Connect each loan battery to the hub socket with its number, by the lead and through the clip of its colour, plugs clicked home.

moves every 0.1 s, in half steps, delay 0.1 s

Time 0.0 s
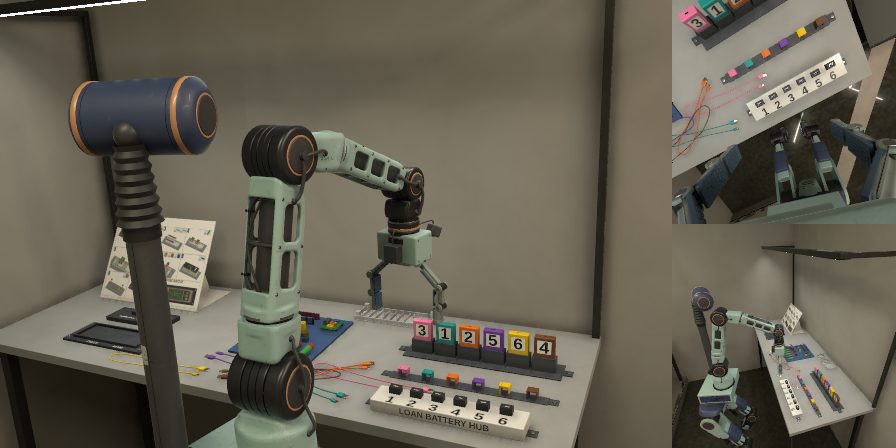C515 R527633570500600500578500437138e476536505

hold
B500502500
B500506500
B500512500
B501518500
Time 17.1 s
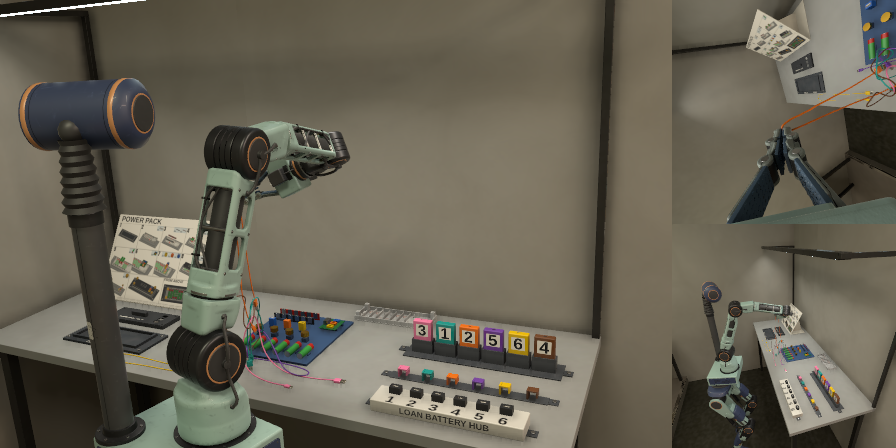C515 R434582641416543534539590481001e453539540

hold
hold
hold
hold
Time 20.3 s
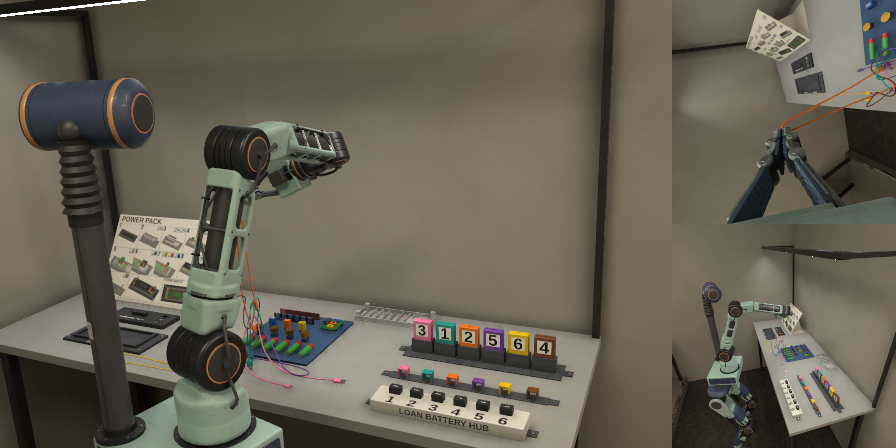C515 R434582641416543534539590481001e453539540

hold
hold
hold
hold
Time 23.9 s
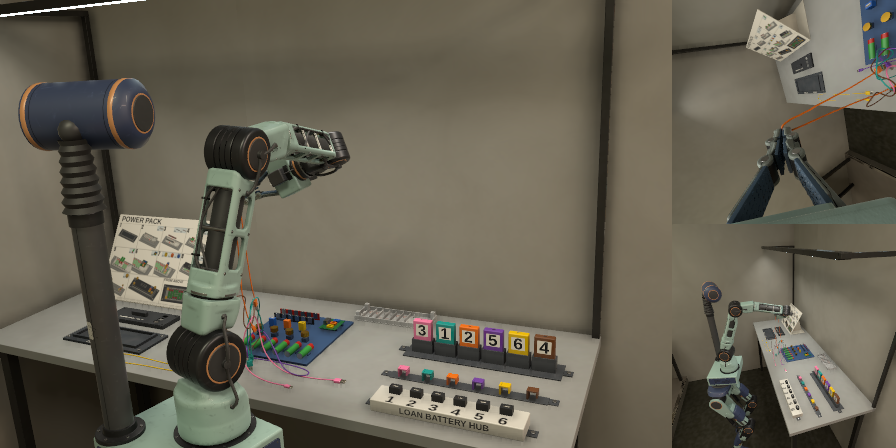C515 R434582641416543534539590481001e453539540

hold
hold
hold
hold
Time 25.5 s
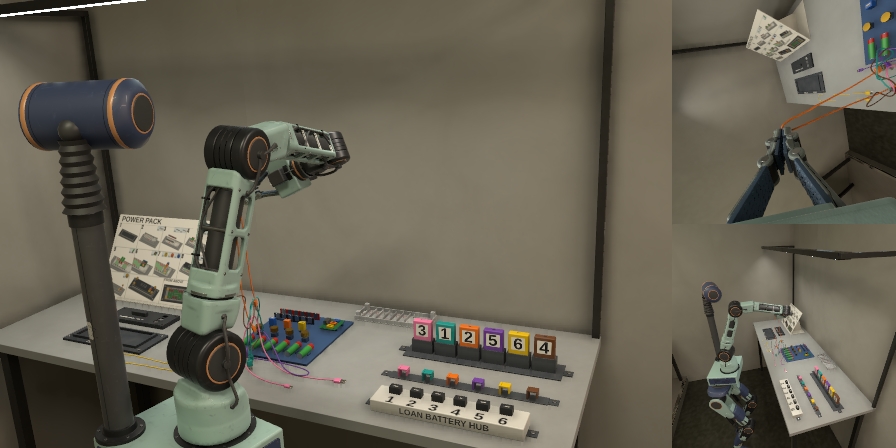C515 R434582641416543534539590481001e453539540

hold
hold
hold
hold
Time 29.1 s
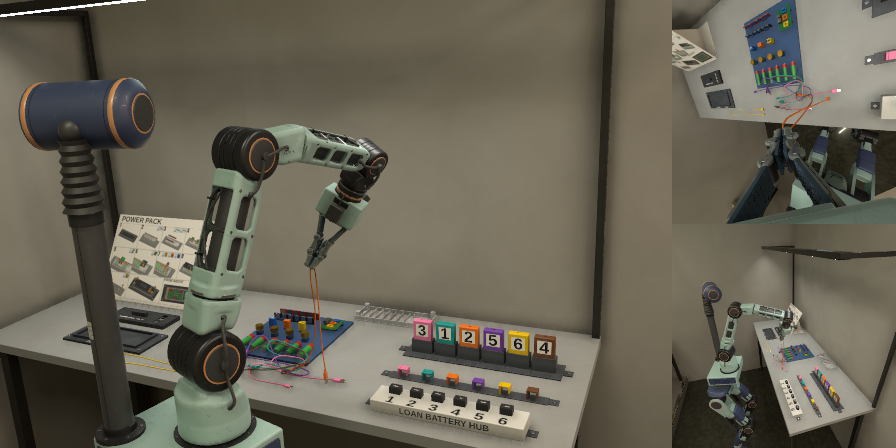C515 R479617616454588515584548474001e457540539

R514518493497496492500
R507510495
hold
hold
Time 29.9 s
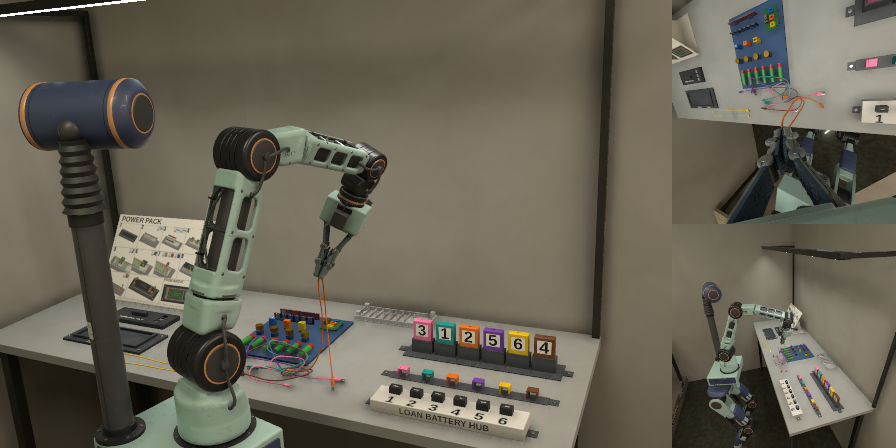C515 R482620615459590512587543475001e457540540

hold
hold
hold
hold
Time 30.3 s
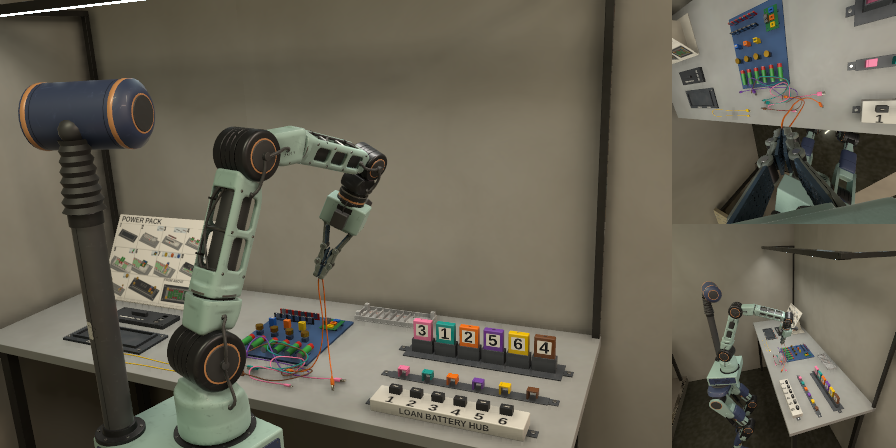C515 R482620615459590512587543475001e457540540

hold
hold
hold
hold
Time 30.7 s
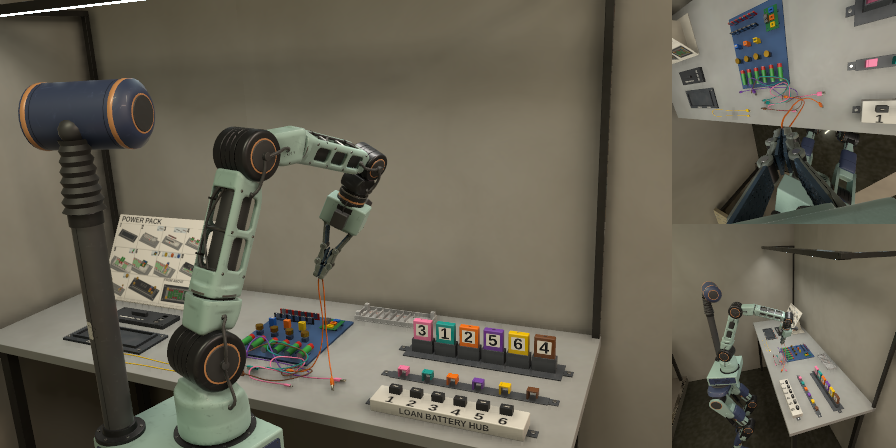C515 R482620615459590512587543475001e457540540

hold
R499494507502502501500
R497488516502504504500
R495482524502506507500
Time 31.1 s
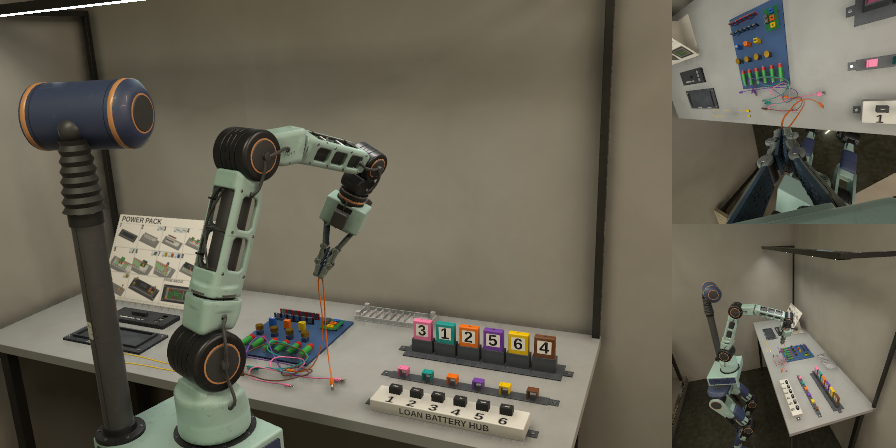C515 R482619616458590513586544474001e458540540

R494472534504510511500
R497458537507514514500
R501446535508516515500
R505434528508518518500
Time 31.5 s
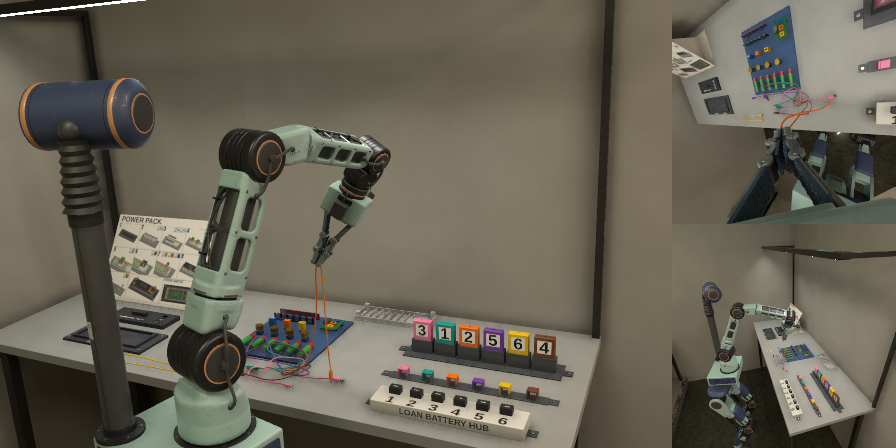C515 R481612623452585520580552469001e460542542

R511422523510520516500
R517418517510520516500
R515416513510520516500
R515424513508518515500
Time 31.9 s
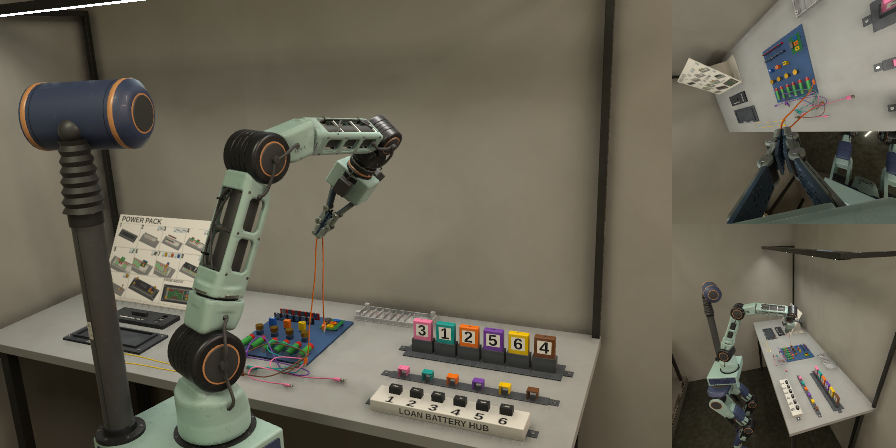C515 R484595628446577533567563462001e462542541

R511436512506514511500
R508454509505510510500
R505470507505508507500
R503486503
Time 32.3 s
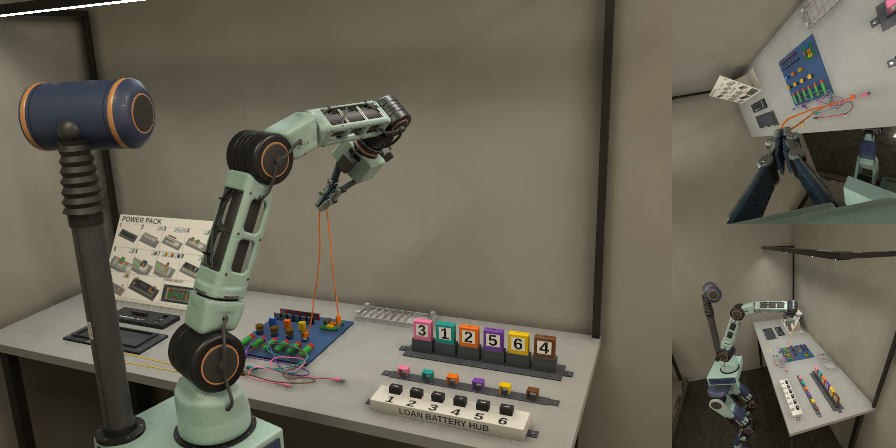C515 R486582630444572541558570458001e463542540

hold
hold
hold
hold
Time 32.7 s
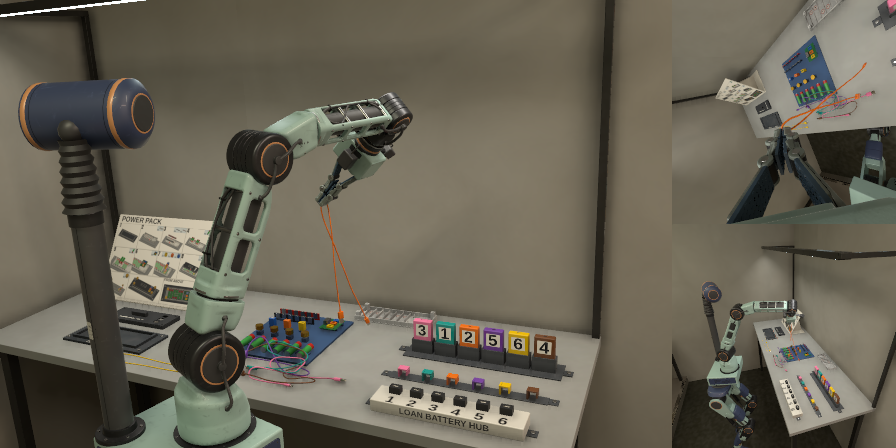C515 R486581630444571543557571458001e463542540

hold
hold
hold
hold
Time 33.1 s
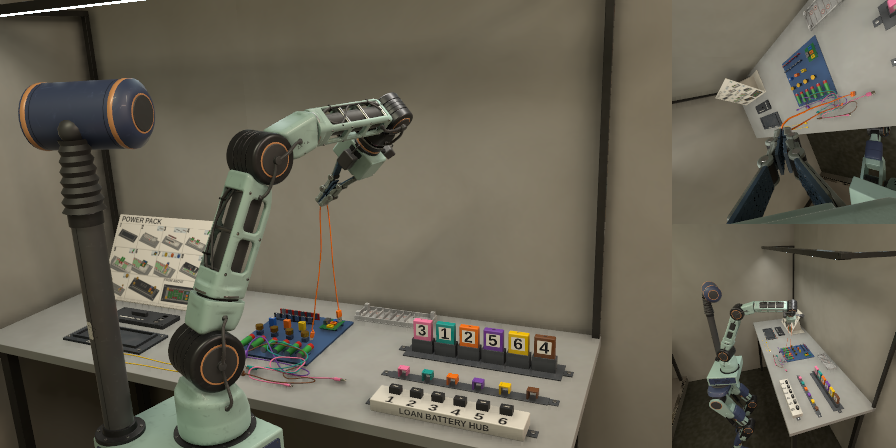C515 R486581630444571543557571458001e463542540

hold
hold
hold
hold
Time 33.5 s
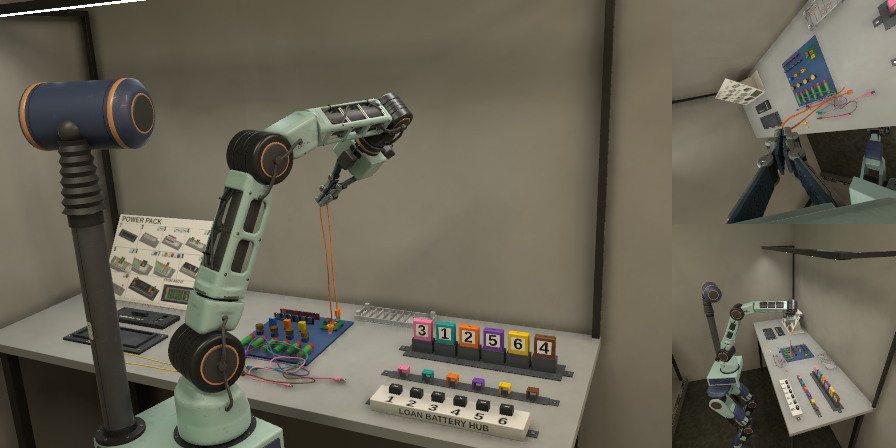C515 R486581630444571543557571458001e463542540

hold
hold
hold
hold
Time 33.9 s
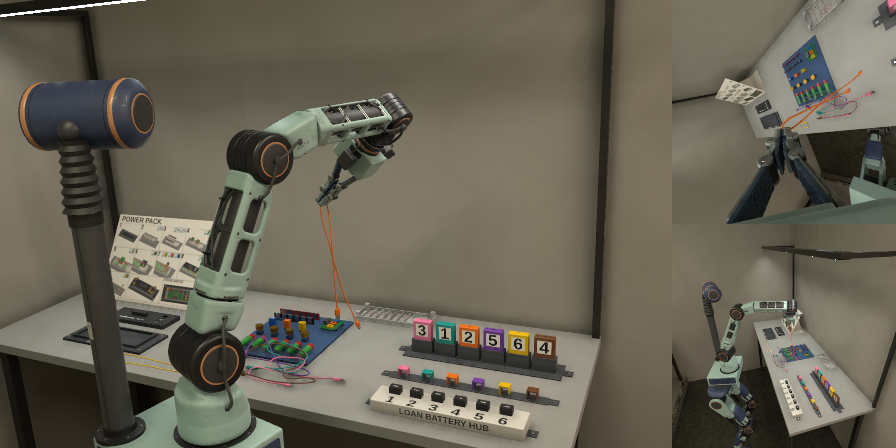C515 R486581630444571543557571458001e463542540

hold
hold
hold
hold
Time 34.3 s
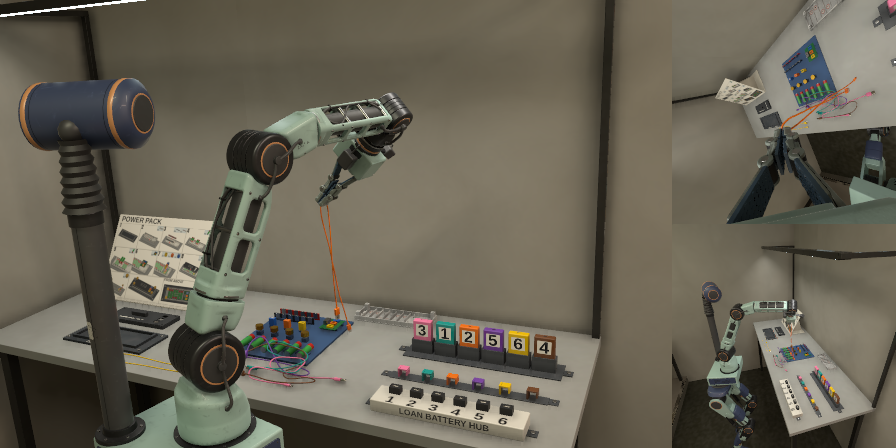C515 R486581630444571543557571458001e463542540

hold
hold
hold
hold
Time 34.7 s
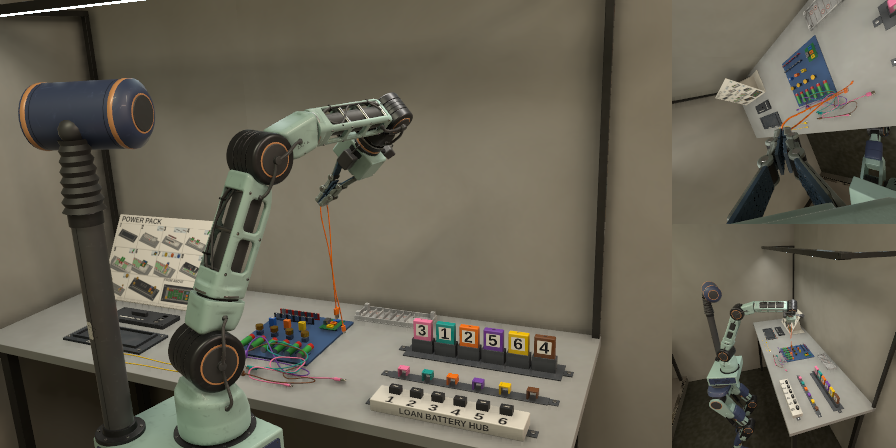C515 R486581630444571543557571458001e463542540

hold
hold
hold
hold
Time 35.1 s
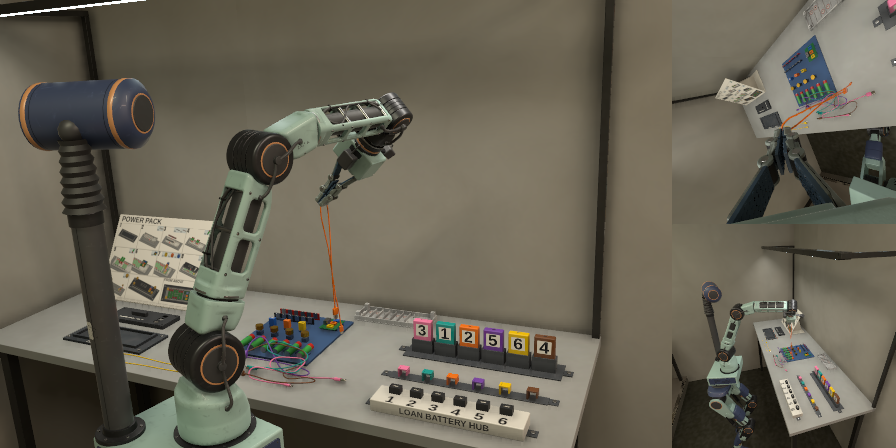C515 R486581630444571543557571458001e463542540

hold
hold
hold
hold
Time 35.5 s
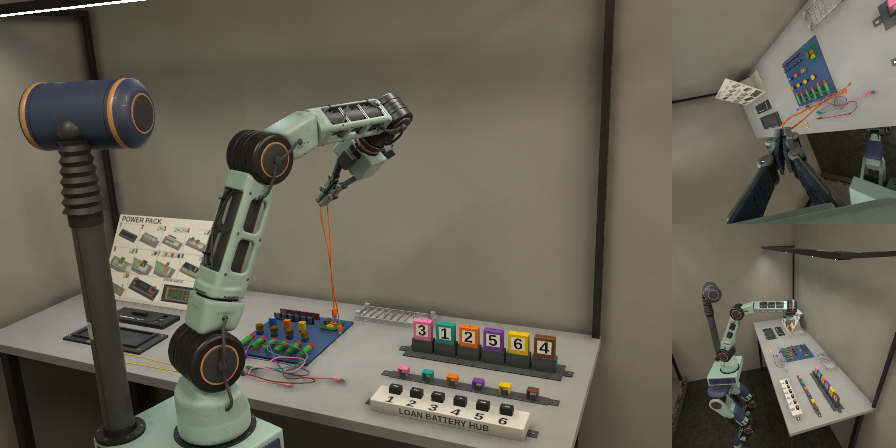C515 R486581630444571543557571458001e463542540

hold
hold
hold
hold
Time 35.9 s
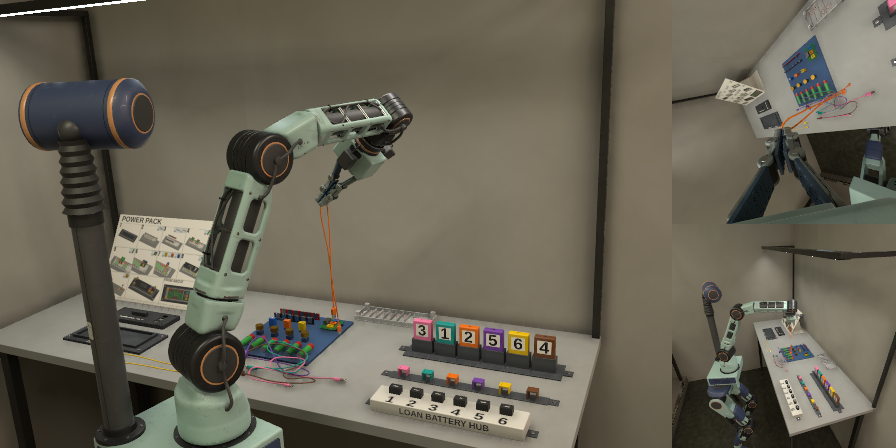C515 R486581630444571543557571458001e463542540

R507502504500498500500
R516506506
R529514509499496502500
R538520512500494500500e536526534
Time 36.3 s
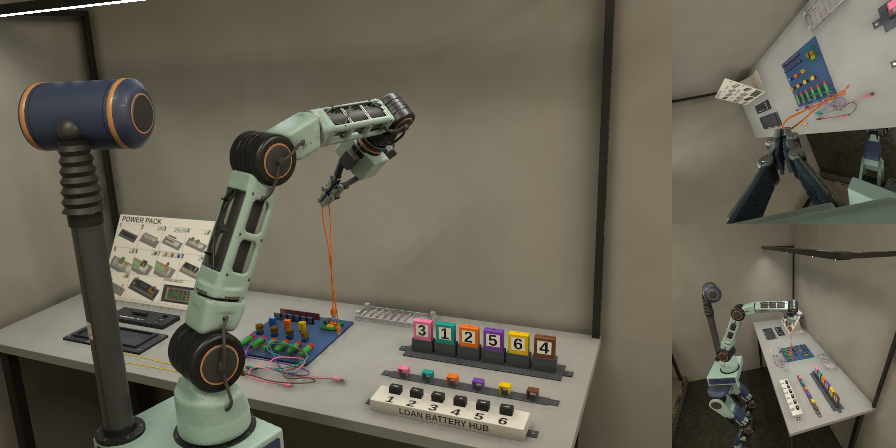C515 R488582631443571542558571459001e467544543

R546524517500492500500e544534541
R548524518500490500500
R551524518500490500500
R551526518502492501500
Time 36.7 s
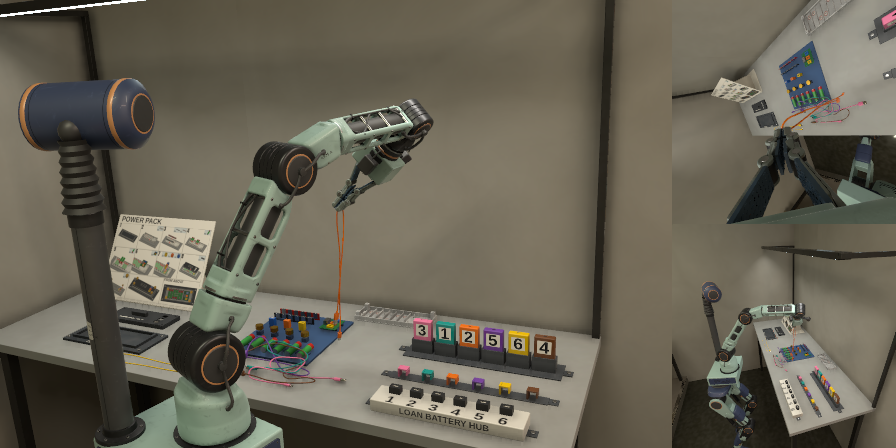C515 R498587635440571537560570463001e478553552

R549524517502492501500
R546522517500492500500
R542524516500494500500
R532526515500492500500e553578533
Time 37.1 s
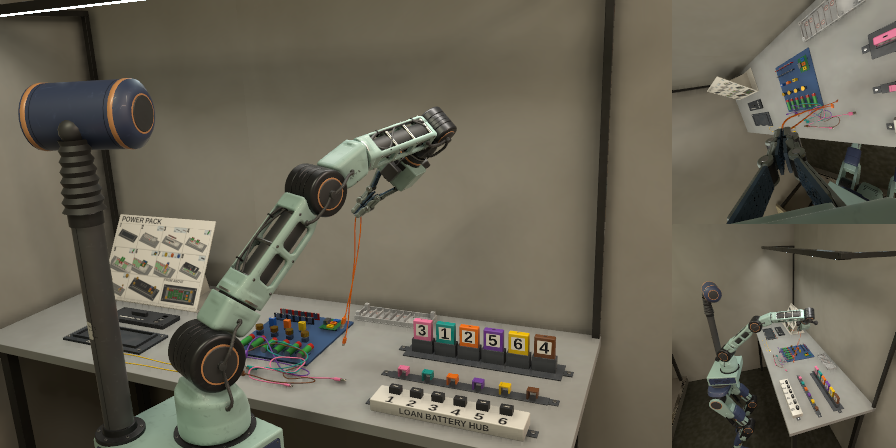C515 R509592638438571533563570467001e490568561

R529528509e550572522
R527540505
R513550506
R489556509500502497500
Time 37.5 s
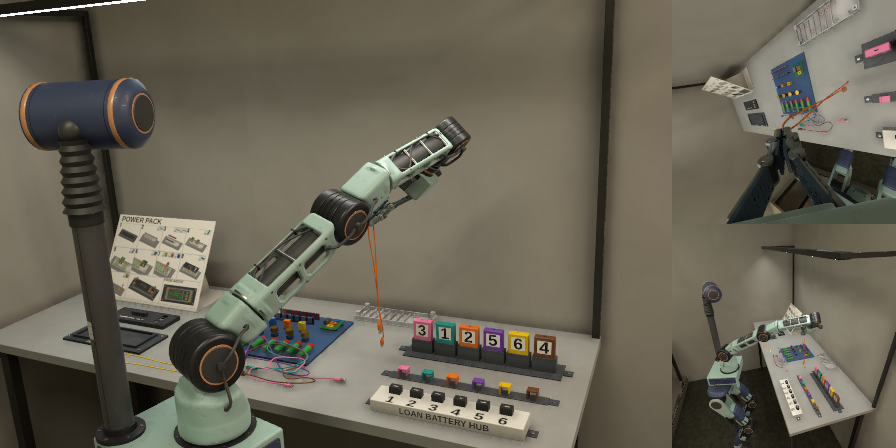C515 R515600640437571532563571468001e496577563

R468562515497504495500
R450564517495508490500
R442564524493512486500
R441558525492514488500
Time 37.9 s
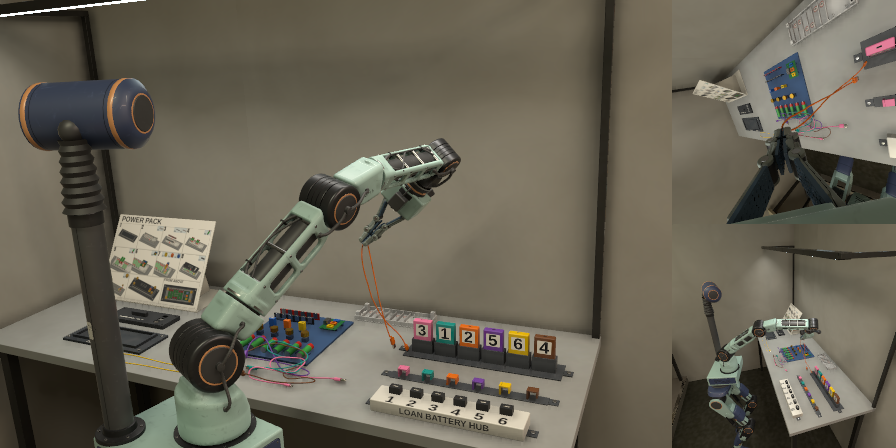C515 R507614644441574532565567464000e487563557

R441558528491522489500
R441562531489536488500
R441562534489548488500
R447564536489554488500
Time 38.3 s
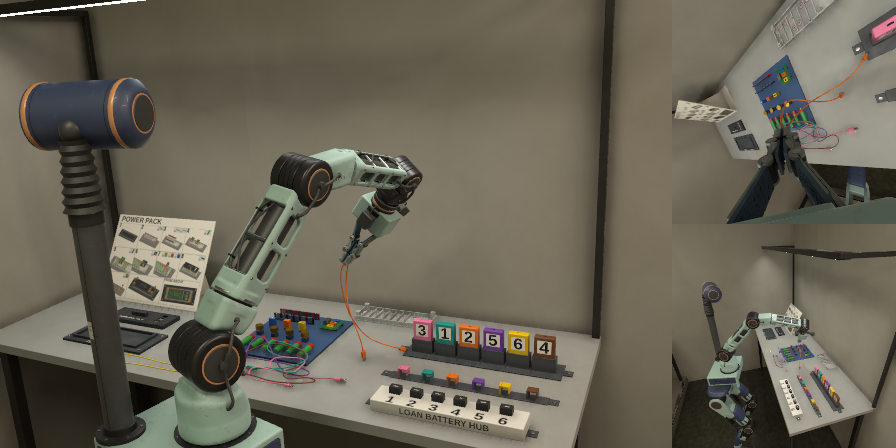C515 R494628651455581538560558446000e473552555

R460570542489560491500
R479572548491562492500
R498576554492564493500
R514580563494568498500
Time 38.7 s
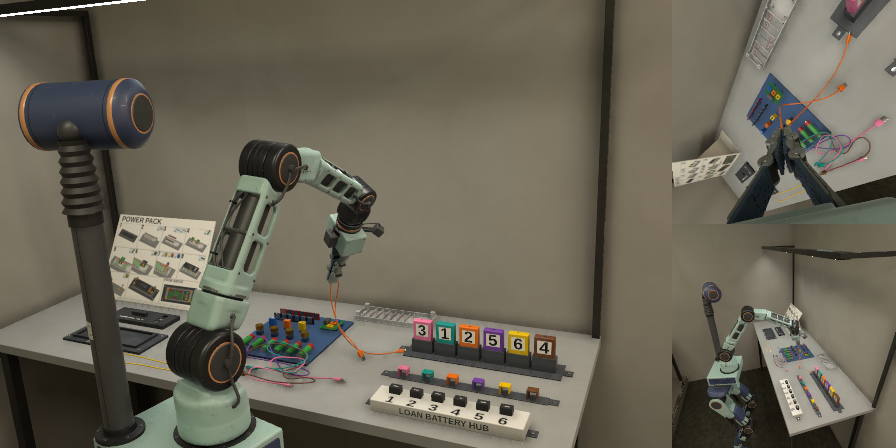C515 R487643661480586546532550420000e462549559

R528582565496568499500
R537584567497566497500
R540584567498562499500
R547582562498558499500
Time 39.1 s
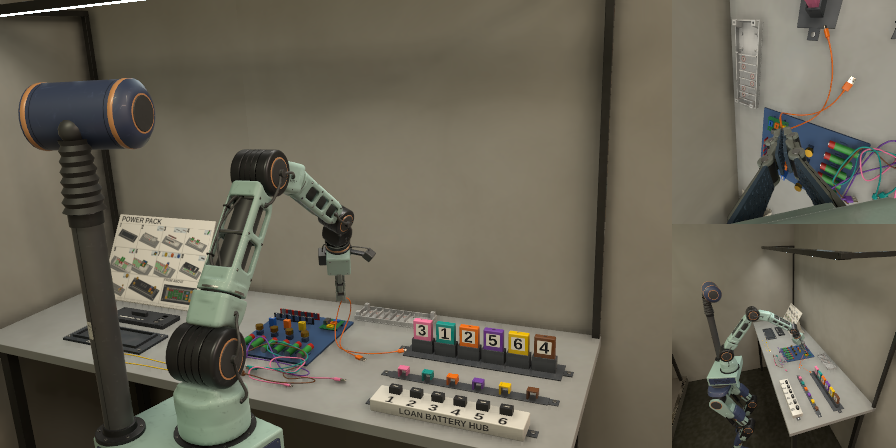C515 R493661675504588547490547412000e455559576

R555582559497556500500
R556578554497550500500
R553574549497544500500
R545564540498534499500
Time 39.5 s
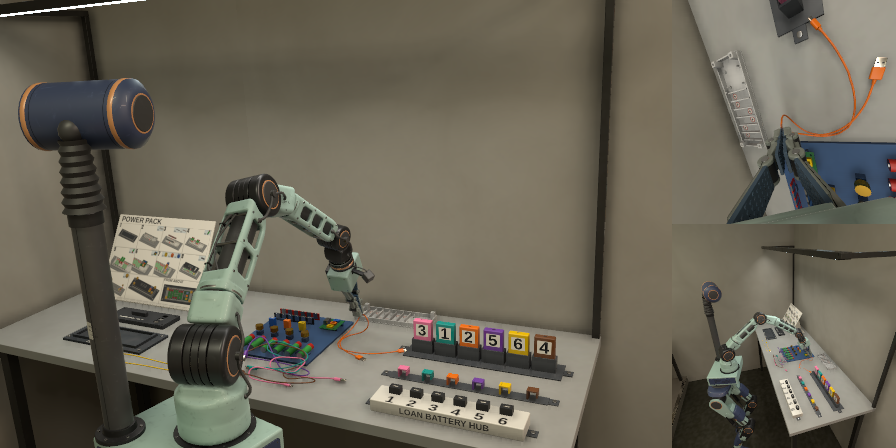C515 R505678687521590539456544422000e450579594

R532548528498524499500
R518532516500514500500
R509518505501506498511
hold
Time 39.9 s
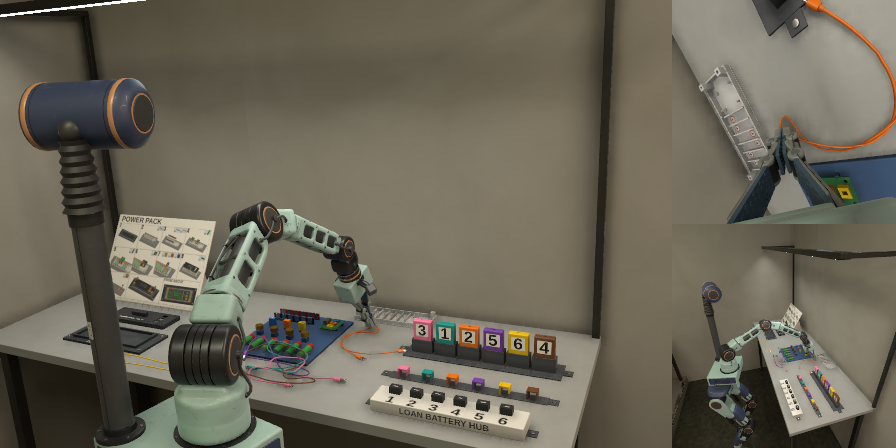C515 R510688692527590534444543430000e450590600

hold
hold
R498494499
R495480496
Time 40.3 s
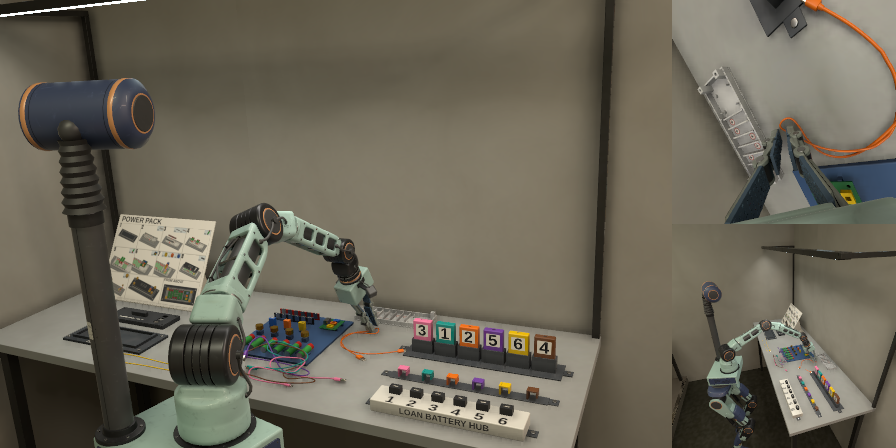C515 R511688692527590535444544430011e449590600

R492458491
R489430485
R489428488
R494462492
